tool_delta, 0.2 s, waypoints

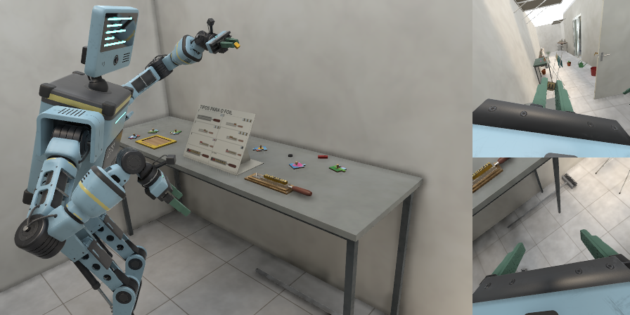R -204 529 1003, 57 80 20, 32 0 -95, 110. L -17 106 1567, 63 4 -77, -72 40 -56, 16. Base. Camera 701, -2 36 93, 100 6 0

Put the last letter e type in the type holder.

R500500500 L458500528499490492492 B500500500
